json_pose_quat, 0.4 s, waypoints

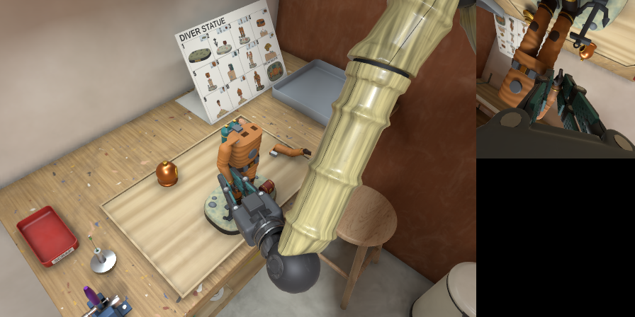R 684 -6 179, 93 -31 -18, 27 94 -19, 18. Base. Camera 373 309 725, 47 -50 -73, -71 -71 3
{"arm": {"position": [0.684, -0.006, 0.179], "rotation": [0.618, 0.047, 0.768, -0.162], "gripper": 0.018}, "base": [0.000, 0.000, 0.000]}

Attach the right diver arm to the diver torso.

{"arm": {"position": [0.685, -0.007, 0.175], "rotation": [0.620, 0.046, 0.766, -0.163], "gripper": 0.000}}
